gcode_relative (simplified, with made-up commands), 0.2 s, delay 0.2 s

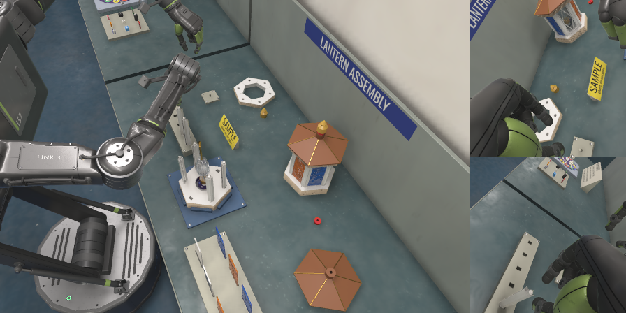R 447 157 967, -2 4 -100, -25 97 4, 10, tips 15 29 124, 15 64 125, 6 44 74, -10 40 66, -21 39 59. L 500 340 1011, 0 0 -100, -87 50 0, 12, tips 15 -27 125, 15 -66 125, 6 -43 74, -10 -40 66, -22 -39 59. Base. Camera 547 -664 1731, 6 60 -80, 100 -10 0

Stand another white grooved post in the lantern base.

T1 G91 G1 X0.7 Y2.2 Z-8.9 A0.1 B0.0 C0.6 S13.4
T2 G91 G1 X0.0 Y0.0 Z0.0 A0.0 B0.0 C0.0 S12.0
